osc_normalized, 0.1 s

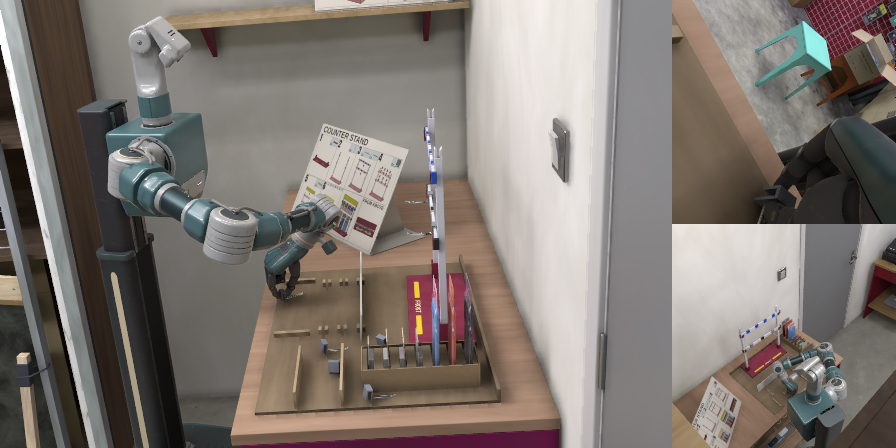R 350 -56 35, -14 18 -97, -80 -61 0, 0, tips 15 38 124, 16 60 125, 6 44 67, -10 40 59, -21 40 54. Base. Camera 1059 -1730 903, -30 88 -36, 95 29 -8

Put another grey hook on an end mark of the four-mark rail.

[0.007, -0.006, 0.079, -0.016, 0.015, -0.020, 1.00, 0.000, 0.000, 0.000, 0.000, 0.000, 0.000, 0.000, 0.000, 0.000, 0.000, 0.000, 0.000, -0.002, 0.006, -0.009, 0.000, 0.000, 0.000]
